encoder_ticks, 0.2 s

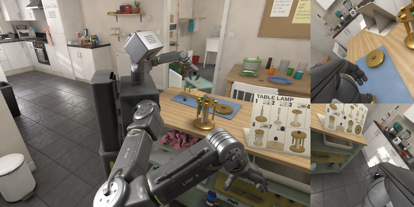R joints -64 61 92 126 90 -81 7, 313 -473 1024, 0 0 -100, 100 0 0, 81, tips 13 -10 103, 18 89 104, 3 90 105, -11 90 102, -24 88 86. L joints 127 81 -116 87 111 -67 -26, 506 446 1036, 1 -1 -100, -87 50 -1, 25, tips 13 -20 105, 20 -58 105, 5 -58 105, -8 -34 55, -18 -33 50. Torso joints 659. Base. Camera 10 -772 1476, 14 88 -45, 99 -16 -1
1323,2737,3094,3484,3071,1127,2127,81,13,-10,103,18,89,104,3,90,105,-11,90,102,-24,88,86,3491,2965,731,3042,3315,1291,1753,25,13,-20,105,20,-58,105,5,-58,105,-8,-34,55,-18,-33,50,659,0,0,2048

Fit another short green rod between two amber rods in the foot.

1323,2737,3094,3484,3071,1127,2127,81,13,-10,103,18,89,104,3,90,105,-11,90,102,-24,88,86,3442,2956,723,2924,3291,1336,1749,25,13,-21,105,20,-57,105,5,-58,105,-8,-34,55,-18,-33,50,659,0,0,2048
